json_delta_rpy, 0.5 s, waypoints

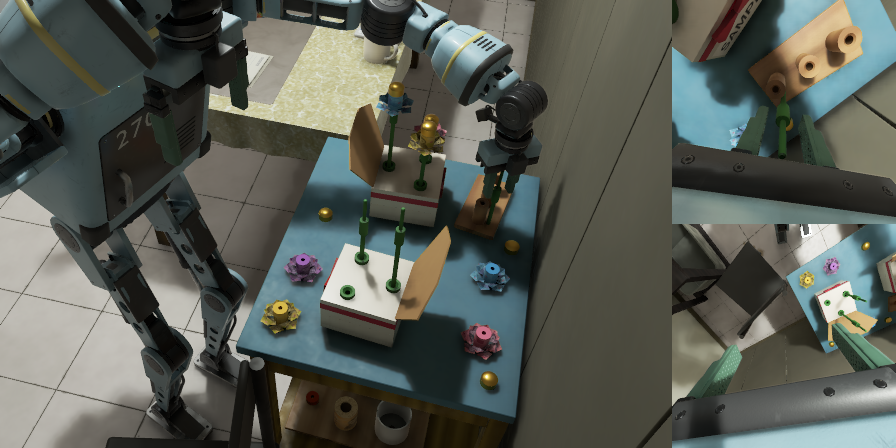R 395 -174 559, 0 0 -100, 0 100 0, 110. L 621 375 121, 1 -1 -100, 64 76 0, 38. Base. Camera 842 -602 1055, -35 57 -74, 84 54 1

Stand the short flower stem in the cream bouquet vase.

{"right": {"position": {"x": 0.1, "y": -0.1, "z": 0.2}}, "left": {"position": {"x": -0.2, "y": 0.0, "z": -14.4}, "rotation": {"roll": 0.0, "pitch": -0.1, "yaw": 0.0}}, "base": {"forward": -0.1, "left": 0.0, "turn_left": 0.0}}
